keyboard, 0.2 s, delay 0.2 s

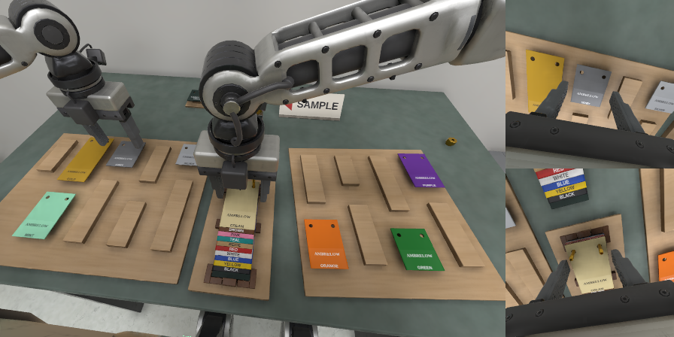R -19 329 207, 1 100 0, 99 -1 -10, 66. L -278 322 330, 0 100 0, 100 0 -10, 66. Base. Head 6 52. Camera 374, 0 78 62, 100 0 0

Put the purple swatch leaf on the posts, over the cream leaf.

R> d2 r14
